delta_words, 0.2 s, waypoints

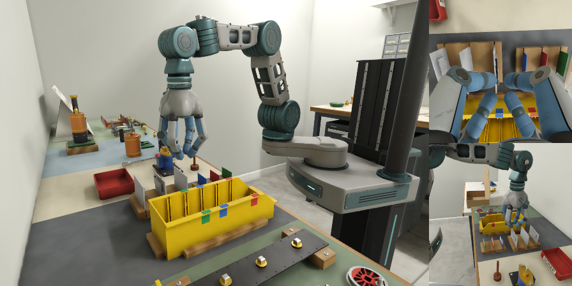R -84 196 601, 0 100 0, 96 0 -27, 22, tips 0 -21 157, 20 0 156, 0 20 156, -20 0 156. Base. Camera 1188, 0 28 96, 100 1 0

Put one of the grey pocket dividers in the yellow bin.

R left 6 down 2 away 1 ccw 1 open 5t500497500i503500501m500503501r497500501 B500500500
